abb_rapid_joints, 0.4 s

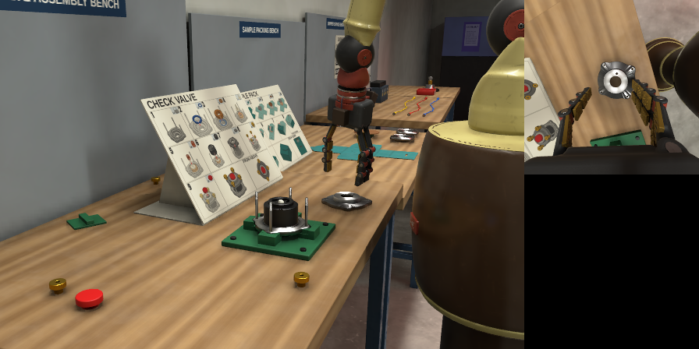R joints 29 -1 48 120 -56 11 -26, 323 -208 87, 3 -19 -98, -79 60 -14, 84. Torso joints 329. Base. Camera 424 966 390, 8 -96 -26, -100 -8 0
MoveAbsJ [28.8,-0.5,48.0,119.8,-56.1,10.6,-26.2], vmax, fine, tool0;
g_MoveTo 84.4;
Set_torso [328.8];
Set_base [0.0,0.0,0.0];

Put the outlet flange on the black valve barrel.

MoveAbsJ [35.4,20.0,22.3,131.3,-34.1,4.7,-49.9], vmax, fine, tool0;
Set_torso [330.9];
Set_base [0.0,-0.1,0.0];
